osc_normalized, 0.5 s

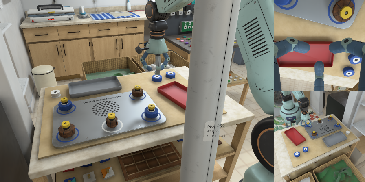R 484 208 161, -1 -1 -100, 100 3 -1, 38, tips 0 -27 132, 23 13 132, -23 13 132. Base. Camera -303 317 524, 86 -3 -50, -4 -100 0

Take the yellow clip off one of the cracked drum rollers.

[0.158, 0.434, -0.341, 0.006, 0.002, -0.860, 0.44, 0.000, 0.000, 0.000, 0.000, 0.000, 0.000, 0.000, 0.000, 0.000, 0.000, 0.000, 0.000]
